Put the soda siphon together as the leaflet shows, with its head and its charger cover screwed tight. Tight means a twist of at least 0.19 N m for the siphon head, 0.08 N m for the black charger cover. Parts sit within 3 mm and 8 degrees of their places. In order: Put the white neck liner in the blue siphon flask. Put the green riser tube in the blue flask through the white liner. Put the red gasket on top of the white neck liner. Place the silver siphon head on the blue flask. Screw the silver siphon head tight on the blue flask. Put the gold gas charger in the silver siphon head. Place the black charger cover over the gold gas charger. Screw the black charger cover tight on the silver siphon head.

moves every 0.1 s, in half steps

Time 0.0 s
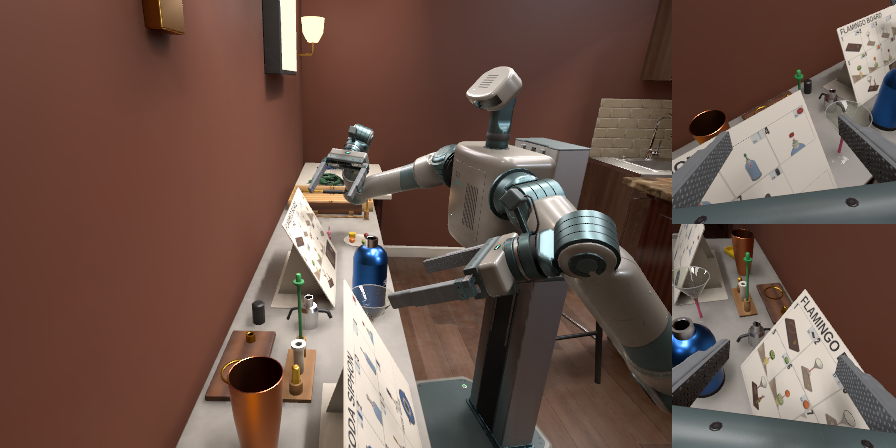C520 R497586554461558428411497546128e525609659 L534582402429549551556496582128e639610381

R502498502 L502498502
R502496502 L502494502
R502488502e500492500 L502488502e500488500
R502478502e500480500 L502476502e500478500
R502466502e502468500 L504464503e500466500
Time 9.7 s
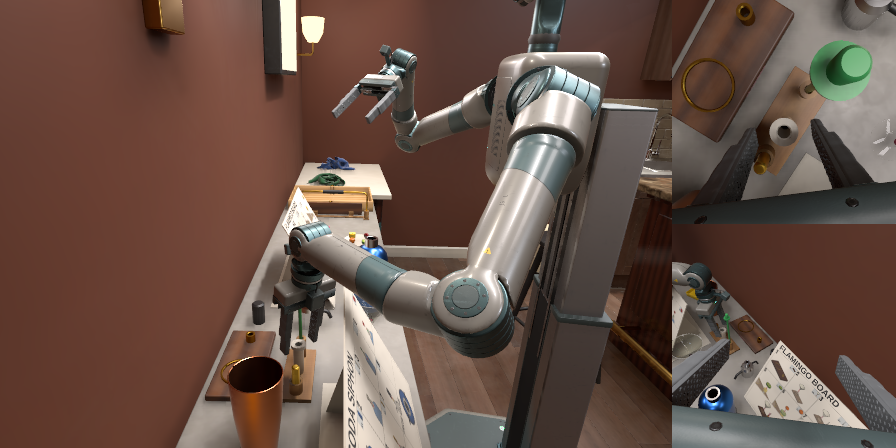C520 R511527552439558446432497574128e574550641 L482642439489598513578500563064e551577371

hold
L502498500500500500460
L502498500500500500460
L502498500500500500460
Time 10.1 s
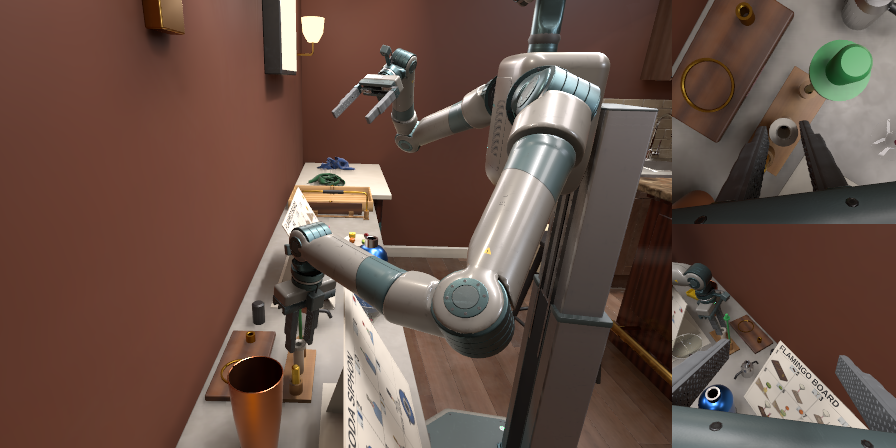C520 R511527552439558446432497574128e574550641 L482642439489598513578501563033e551577371

L502498500500500500490
L502498500500500500490
L502498500500500500490
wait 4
L502470500
L505438503
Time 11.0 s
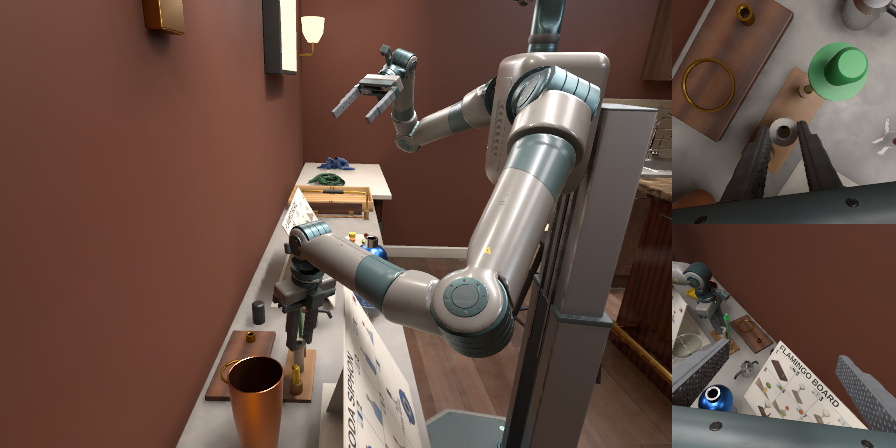C520 R511527552439558446432497574128e574550641 L482640439489598513578500563032e551577370

L516402507500498500500e480478494
L529380515500498498500
L540368519
L545364522497498496500
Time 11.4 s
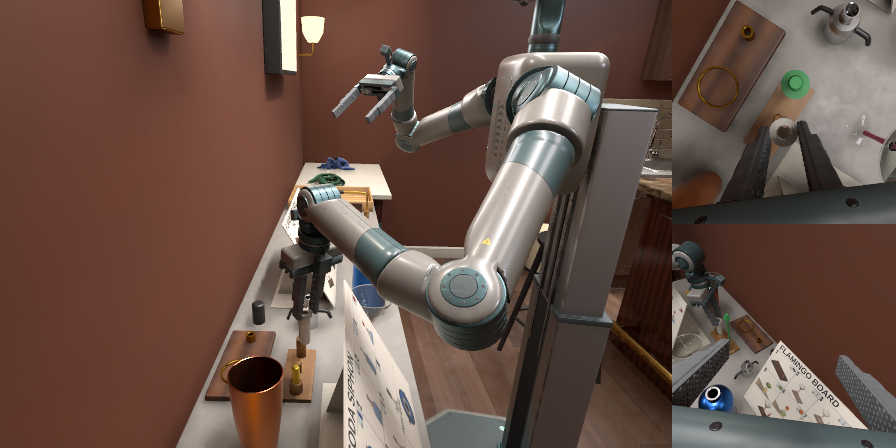C520 R511527552439558446432497574128e574550641 L487620442488598513577501564032e547572368

L547364523e448440494
L548364525498496498500e438414485
L551370533e430396485
L556378546e424396498
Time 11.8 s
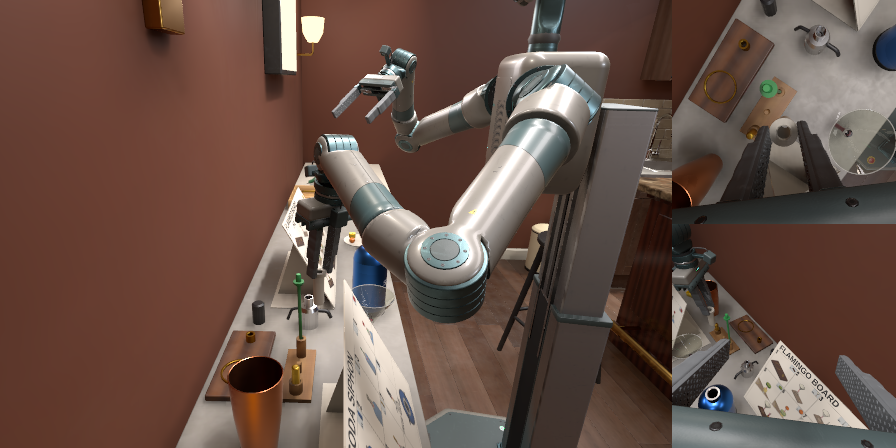C520 R511527552439558446432497574128e574550641 L493600446488599511576502565032e538560366

L564394567502498498500e417404522
L567412585501496496500e409414546
L571438603e404424571
L571462617500496498500e400434593
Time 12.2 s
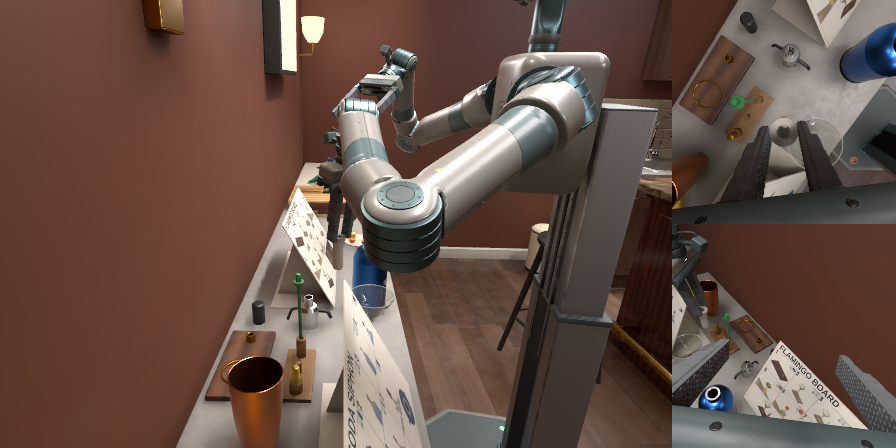C520 R511527552439558446432497574128e574550641 L505584462489599511574501567032e524545372

L573480624e401442613
L571490627502498500500e410450625
L571496627502498500500e419462638
L571498627e426464647
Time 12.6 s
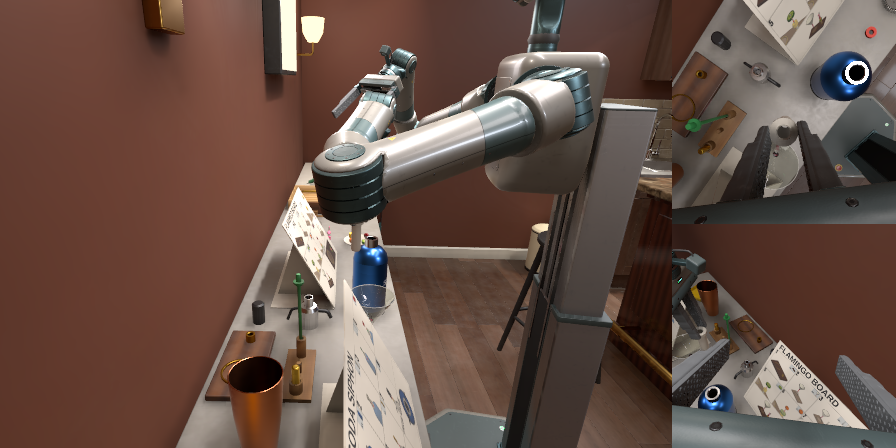C520 R511527552439558446432497574128e574550641 L516582483488599511573501568032e507536392

L569498625502498500500e438468656
L567498624502498500500e451476656
L559498607e463466635
L547498585502498500500e476468607
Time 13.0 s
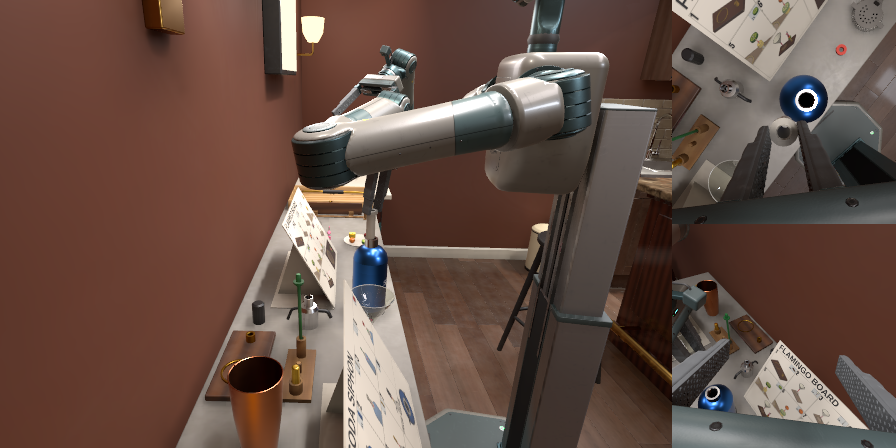C520 R511527552439558446432497574128e574550641 L525583502488599511573501569032e498531419

L530498549e488478563
Le497494529
hold
hold
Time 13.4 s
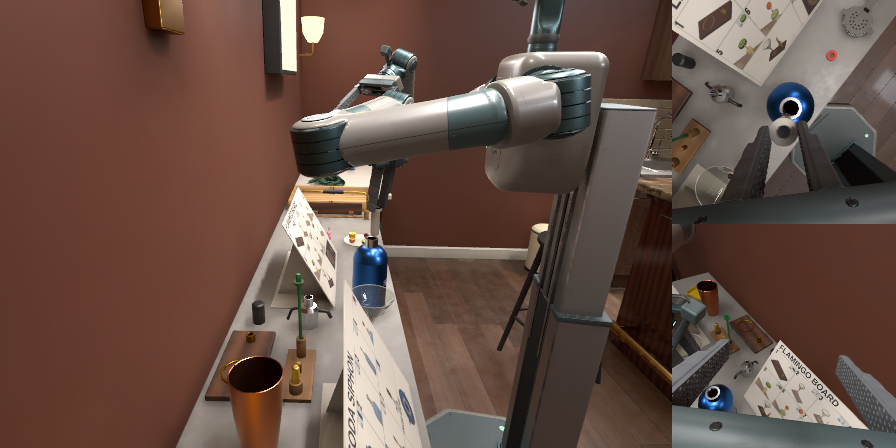C520 R511527552439558446432497574128e574550641 L529583508488599512572501569032e496528427

hold
hold
L499504518
L496510533
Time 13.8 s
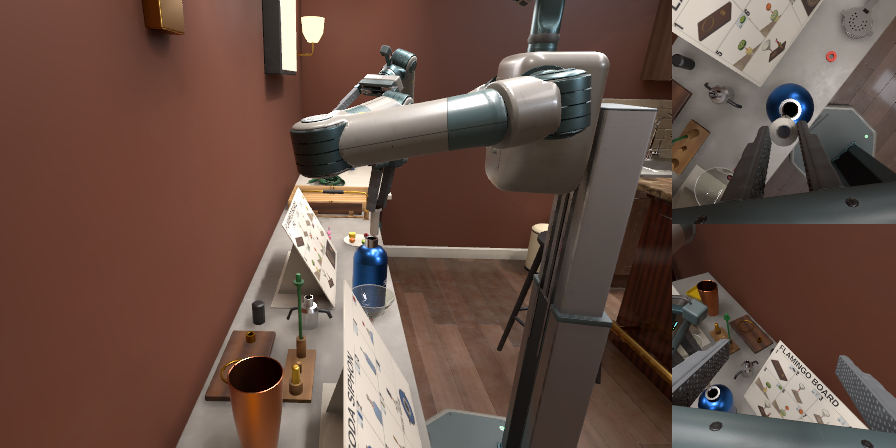C520 R511527552439558446432497574128e574550641 L529583510488599512572500569032e496528428

L496518533
L496520523502500502500
L500522510
L500522502
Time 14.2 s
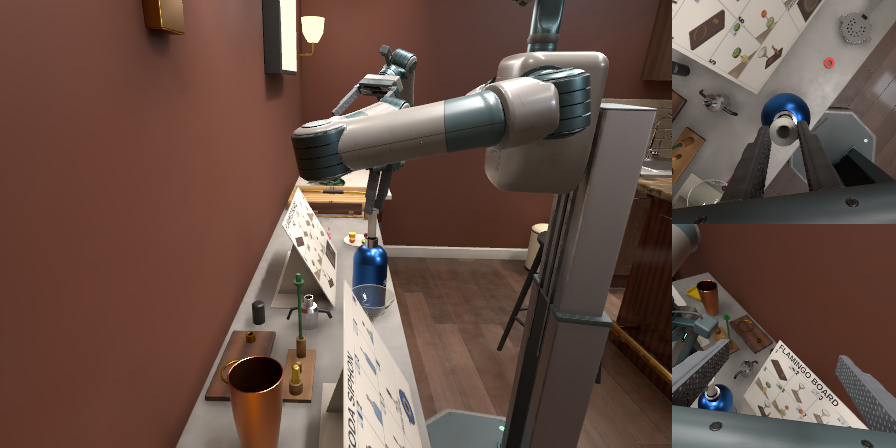C520 R511527552439558446432498574128e574550641 L528586514488599512572500569032e496531432

L502528498
L502536498
L502552498
L502562498
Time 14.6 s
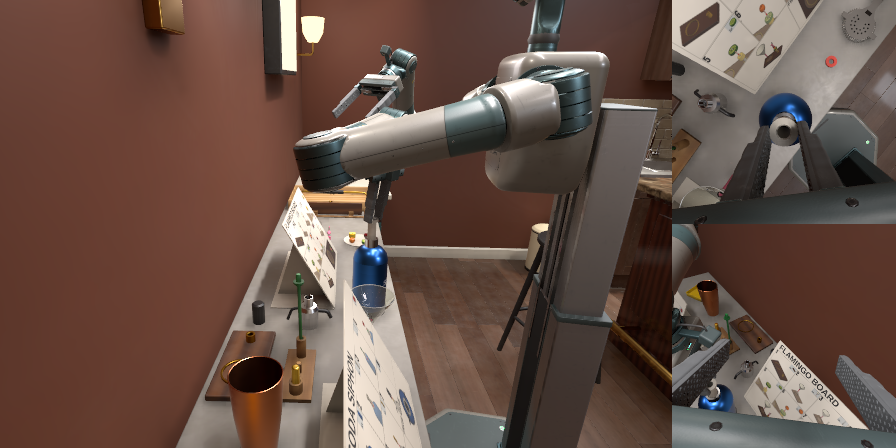C520 R511527552439558446432497574128e574550641 L528594514488599512572500569032e497536431

L504562497
L503554495e510532490
L501542496e509524492
L502530498e505514493
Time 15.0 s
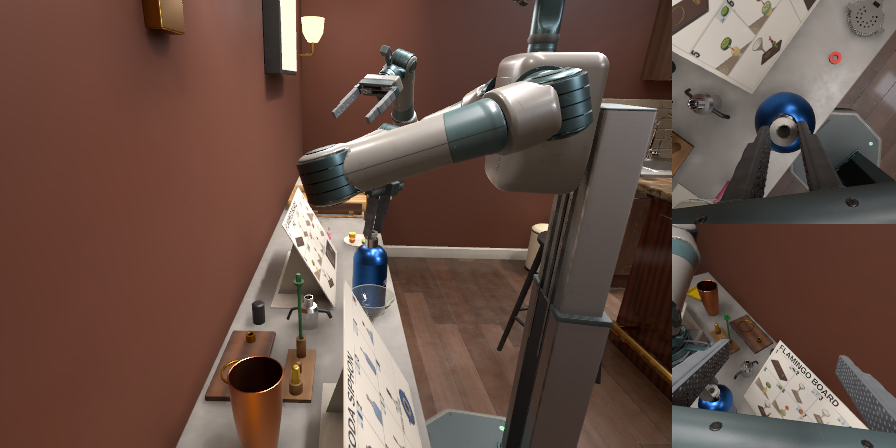C520 R511527552439558446432497574128e574550641 L528603514488598512572500569032e499542430

L502518498
hold
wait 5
L503498495
hold
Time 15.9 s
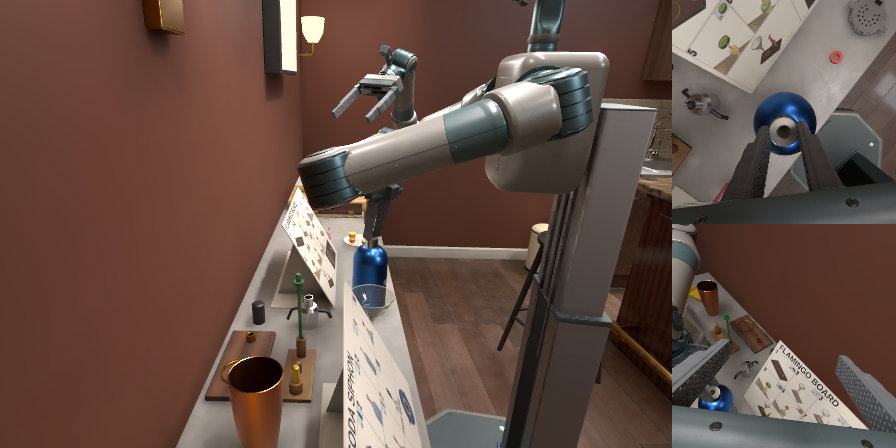C520 R511527552439558446432498574128e574550641 L528605514488598513572500569032e500543429

hold
hold
L502498498500500500520
hold
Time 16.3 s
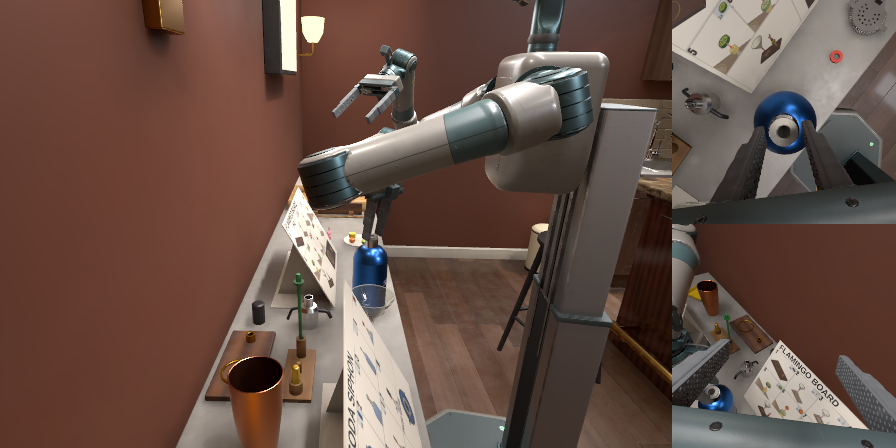C520 R511527552439558446432497574128e574550641 L528605514488598512572500569052e500543429

hold
hold
L501496496500500500490
L493480487500496500500
L483464475500492500500
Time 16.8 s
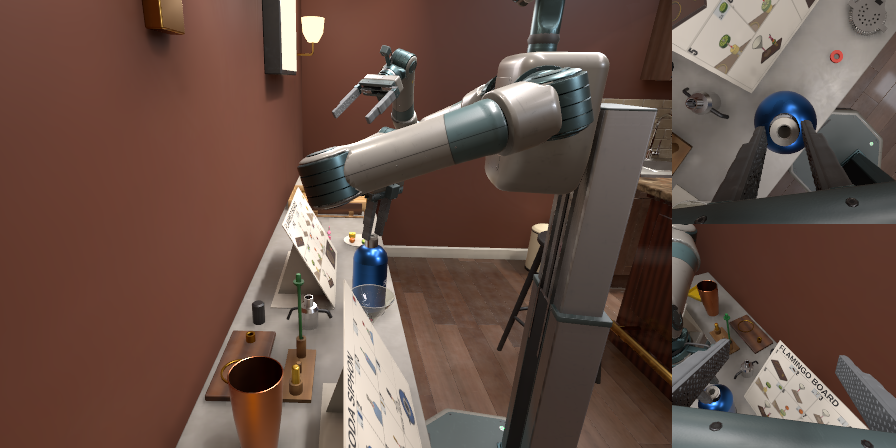C520 R511527552439558446432498574128e574550641 L528604513488598512572500570042e499542429

L462458448500486500500
L442462422500478500500
L428468402500472500500
L423468395500470500500
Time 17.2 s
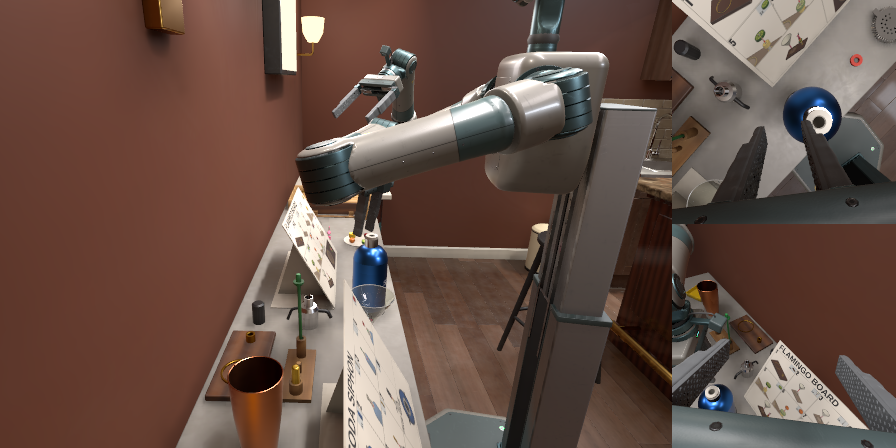C520 R511527552439558446432498574128e574550641 L519598503487598511563500577042e500537415

L421474395500470500500e526464379
L421480395500470500500e533468384
L421490395500468500500e538472391
L421498395498468502500
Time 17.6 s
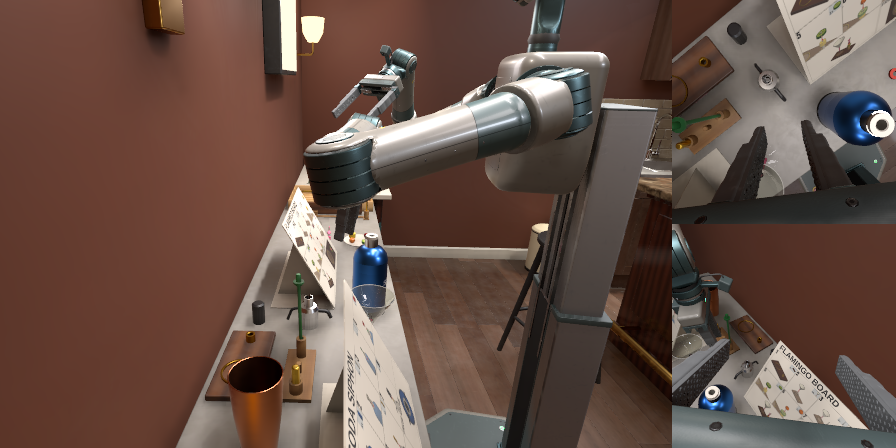C520 R511527552439558446432497574128e574550641 L505594485485599509549500587042e505532395

L420508393498468502500
L420516393500470502500
L421522395500470500500
L424524401500470500500
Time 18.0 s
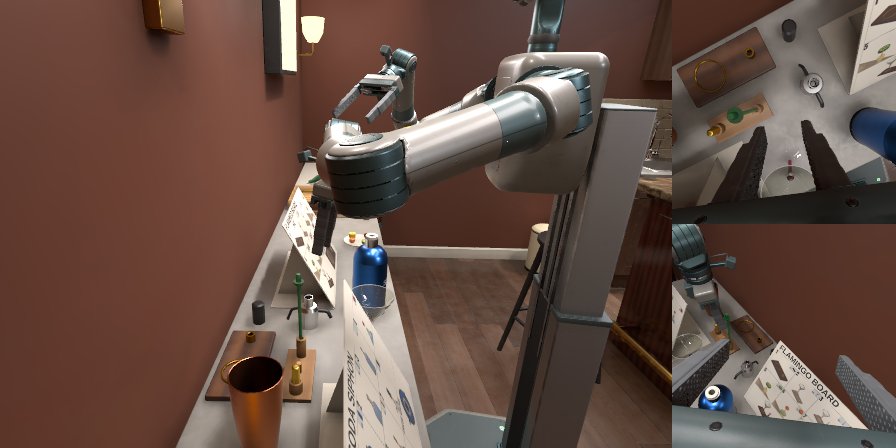C520 R511527552439558446432497574128e574550641 L492597467484598506532500595042e514530379

L437520414498474500500
L450514432498480502500e525492463
L472508459
hold
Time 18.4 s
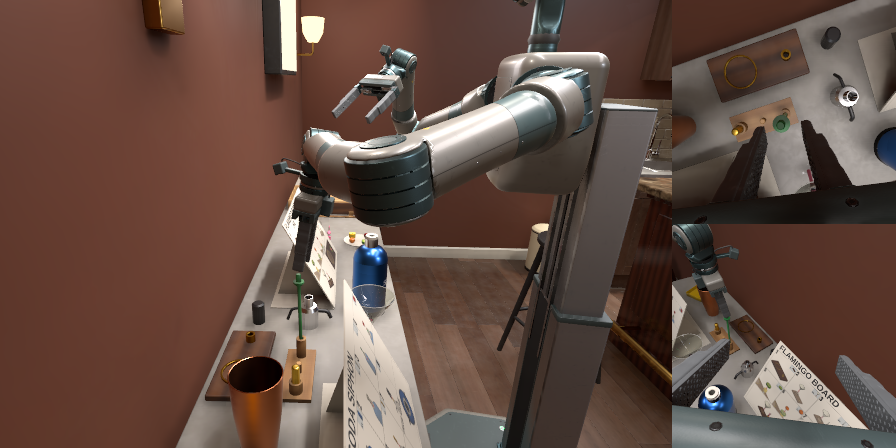C520 R511527552439558446432497574128e574550641 L482600454483599503519500598042e519529371

hold
hold
L502498500
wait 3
L502498502
hold
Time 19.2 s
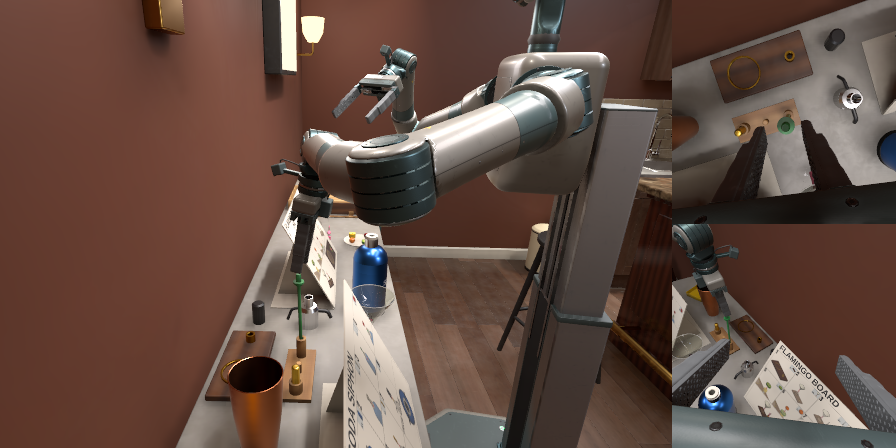C520 R511527552439558446432497574128e574550641 L482600454483598503519501598042e519529371

hold
hold
L500514502
L500530502
L500542502
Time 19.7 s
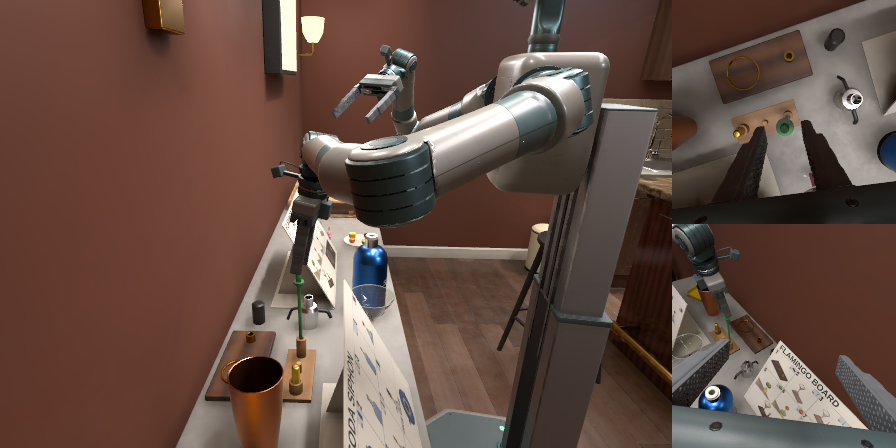C520 R511527552439558446432497574128e574550641 L481602454483598503519501598042e519530371

L502542500
L502528500
L502514500
hold
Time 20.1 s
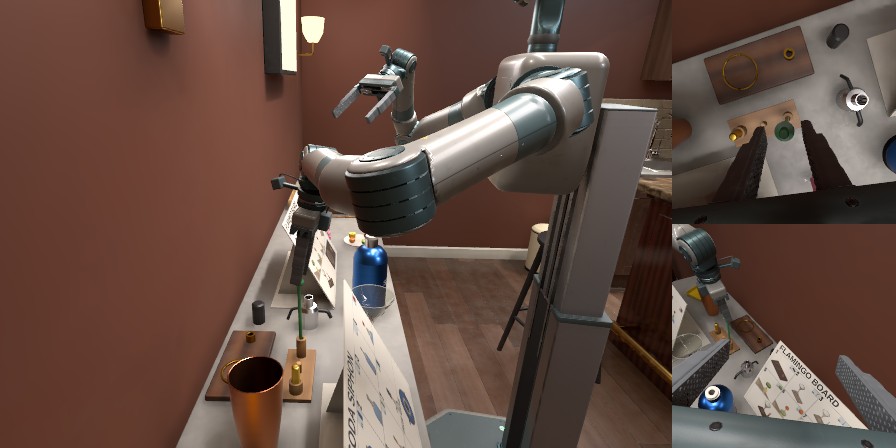C520 R511527552439558446432497574128e574550641 L481608454483598503519501598042e520533372

hold
L502498500502500500460
L502498500502500500460
L502498500500500500470
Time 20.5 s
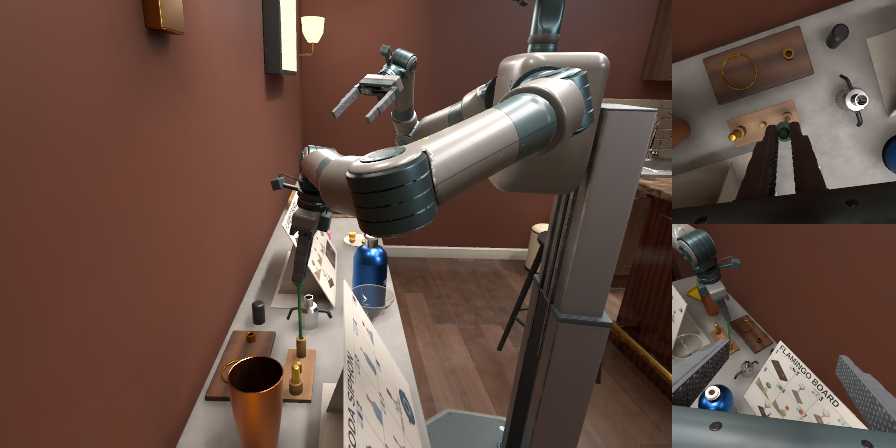C520 R511527552439558446432497574128e574550641 L481608454483598503519500598011e520533371

hold
hold
hold
L502468500
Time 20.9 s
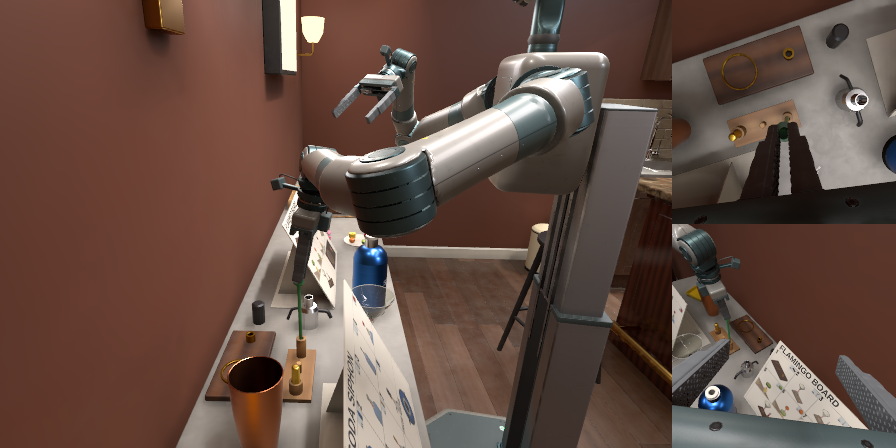C520 R511527552439558446432497574128e574550641 L481608454483598503519500598010e520533372

L504438501
L509404506
L518388519500504500500e480448512
L537390544500512500500e470450526
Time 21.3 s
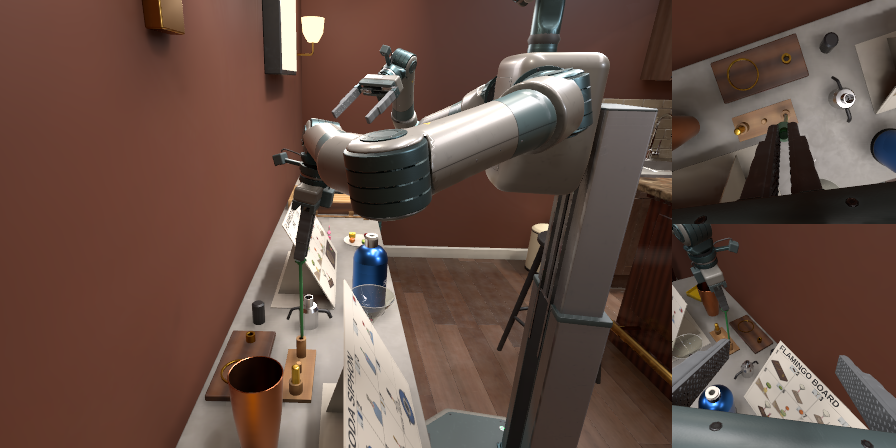C520 R511527552439558446432497574128e574550641 L483592456482598503520500598010e518528371

L556402569500520500500e458456549
L570414586500524498500
L575420594500526498500
L577420595500526498500
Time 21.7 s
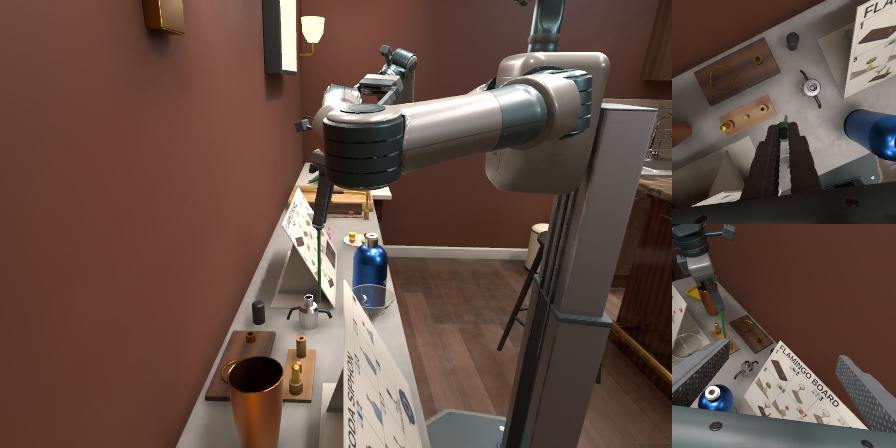C520 R511527552439558446432497574128e574550641 L492579468483598505532500595010e511521380

L577420595500526500500
L579420593500526500500
Re500504498 L579422593500526500500e453448605
L579422593500526498500
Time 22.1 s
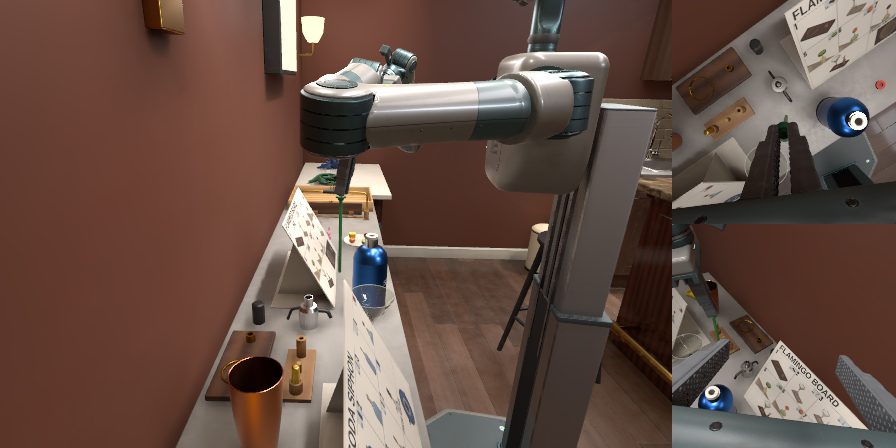C520 R511527552439558446432497574128e574550641 L505566485484598508546501589010e502513397

L577422593500526498500
L577422593500528498500
L576422589502526500500
L568434577502522500500
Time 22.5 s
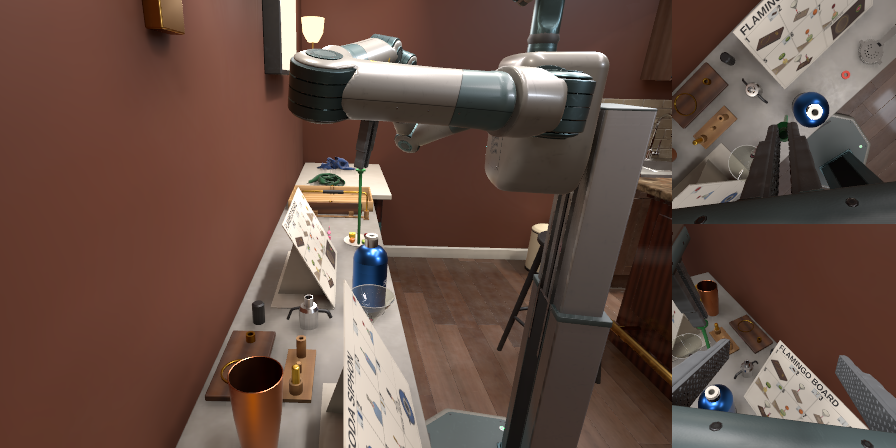C520 R511527552439558446432497574128e574550640 L517553501486598510559501581010e496503418

L554446559502518500500
L533468536
hold
L506494501
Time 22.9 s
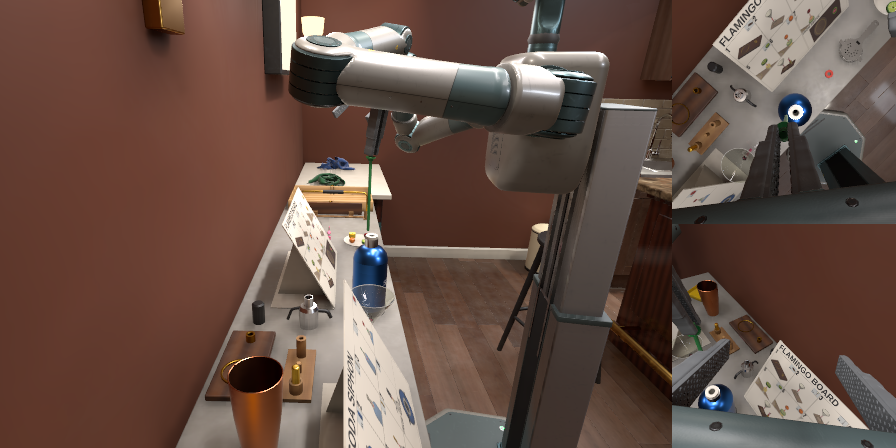C520 R511527552439558446432497574128e574550640 L524546509486598511565500576010e495497428

hold
hold
hold
hold
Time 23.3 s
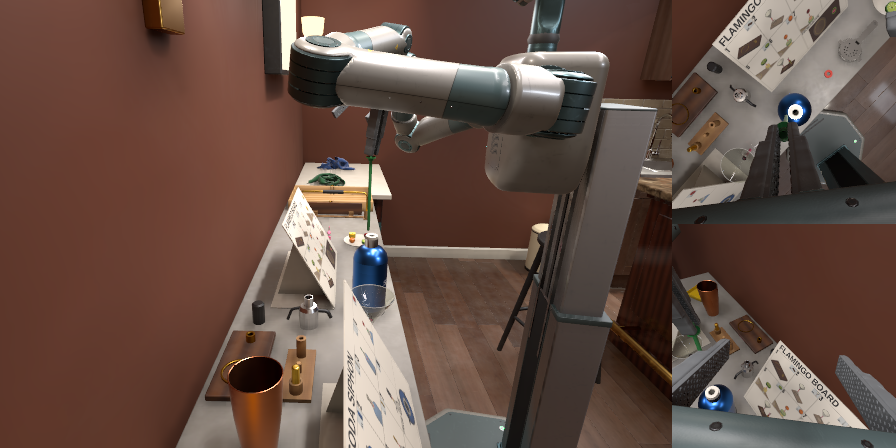C520 R511527552439558446432497574128e574550640 L524546509487598512565500576010e495497428

L515504515
L526510528500500502500
L526520530
L518526519
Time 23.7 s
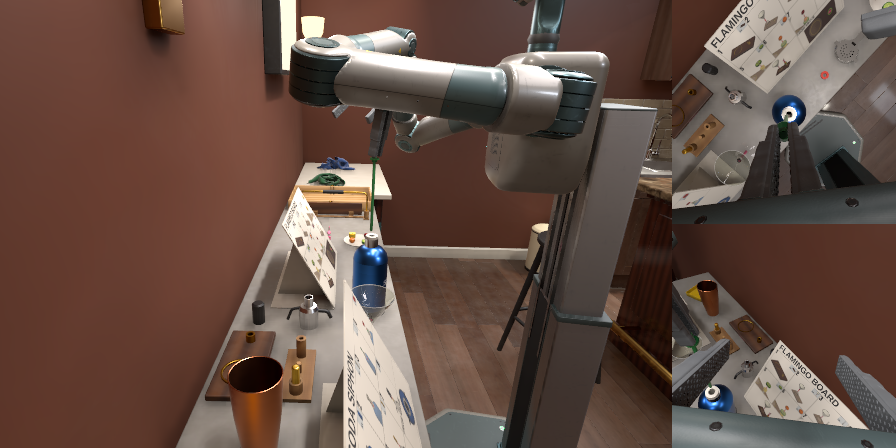C520 R511527552439558446432497574128e574550641 L527548514486598511565501576010e495497434

L510534508
L504542499
L503566495
L501590496
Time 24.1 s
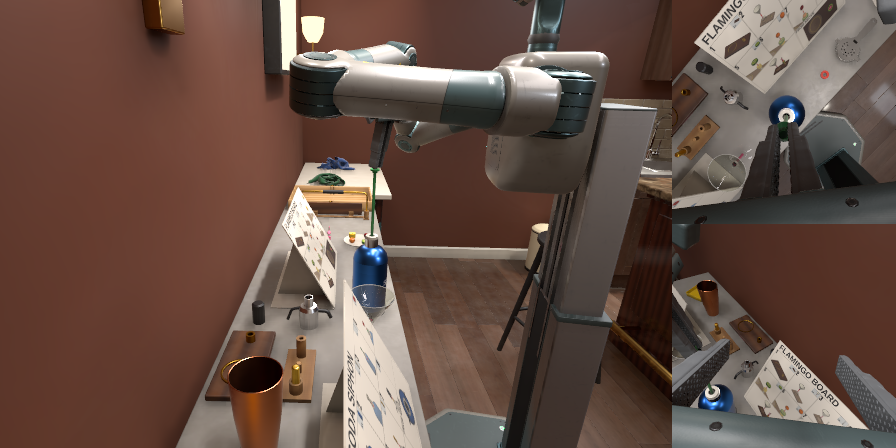C520 R511527552439558446432497574128e574550640 L527555514486598512565501576010e494503435

L502612498e498584490
L504622497e502588489
L504626497
L504624497
